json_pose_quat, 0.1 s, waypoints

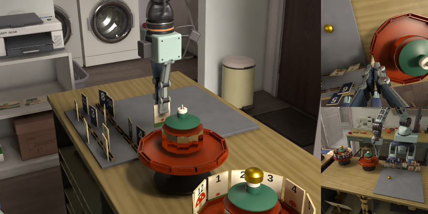R 513 -207 163, 0 0 -100, 6 -100 0, 2. Base. Camera 119 -1088 582, 37 84 -40, 91 -42 -3
{"arm": {"position": [0.513, -0.207, 0.163], "rotation": [0.002, -0.999, -0.032, 0.002], "gripper": 0.002}, "base": [0.000, 0.000, 0.000]}

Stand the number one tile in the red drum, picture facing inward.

{"arm": {"position": [0.514, -0.206, 0.158], "gripper": 0.000}}
